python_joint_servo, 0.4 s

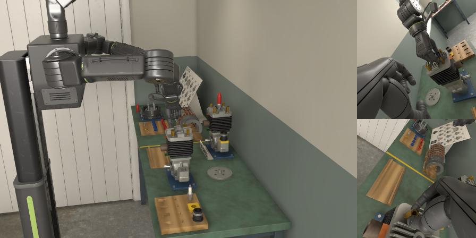R joints 95 21 -117 101 87 -34 7, 451 35 234, -4 -12 -99, 25 96 -12, 1, tips 10 30 104, 13 49 105, 5 37 56, -8 33 51, -17 33 46. L joints 79 80 -93 114 129 -38 -61, 446 228 314, 12 -29 -95, -35 88 -31, 18, tips 14 -18 90, 14 -60 91, 5 -36 62, -8 -34 55, -18 -32 50. Torso joints 856. Base. Camera 230 -1392 776, 17 93 -34, 98 -18 -2
right.servo_j([1.663, 0.360, -2.049, 1.768, 1.512, -0.595, 0.118])
right.gripper.move(0.001)
right.move_thumb(0.010, 0.030, 0.104)
right.move_index(0.013, 0.049, 0.105)
right.move_middle(0.005, 0.037, 0.056)
right.move_ring(-0.008, 0.033, 0.051)
right.move_little(-0.017, 0.033, 0.046)
left.servo_j([1.377, 1.389, -1.629, 1.986, 2.258, -0.655, -1.068])
left.gripper.move(0.018)
left.move_thumb(0.014, -0.018, 0.090)
left.move_index(0.014, -0.060, 0.091)
left.move_middle(0.005, -0.036, 0.062)
left.move_ring(-0.008, -0.034, 0.055)
left.move_little(-0.018, -0.032, 0.050)
torso.move(0.856)
base.move(0.000, 0.000, 0.000)

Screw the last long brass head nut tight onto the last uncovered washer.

right.servo_j([1.526, 0.325, -1.898, 1.926, 0.841, -1.179, 1.524])
right.gripper.move(0.000)
right.move_thumb(0.017, 0.047, 0.098)
right.move_index(0.016, 0.032, 0.098)
right.move_middle(0.005, 0.038, 0.053)
right.move_ring(-0.008, 0.034, 0.048)
right.move_little(-0.017, 0.034, 0.044)
left.servo_j([1.403, 1.391, -1.658, 1.989, 2.263, -0.650, -1.072])
left.move_middle(0.005, -0.037, 0.062)
left.move_little(-0.017, -0.033, 0.050)
